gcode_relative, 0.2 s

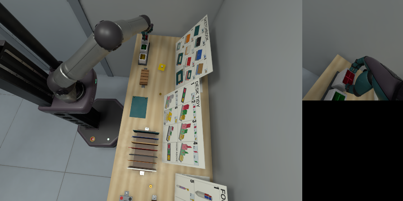R 440 482 114, 1 2 -100, 11 99 2, 40, tips 15 17 124, 24 71 124, 6 72 124, -10 40 65, -21 39 59. Base. Camera 481 -316 881, 1 36 -93, 100 1 1

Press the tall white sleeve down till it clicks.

G91 G1 X0.6 Y0.2 Z8.7 A0.0 B0.0 C0.0 S24.8
M100 (thumb) 0.0 0.8 -0.2
M100 (index) -1.0 -1.0 0.5
M100 (middle) 0.0 -0.2 -0.3
M100 (ring) 0.0 0.0 -1.2
M100 (little) 0.1 0.0 -1.2
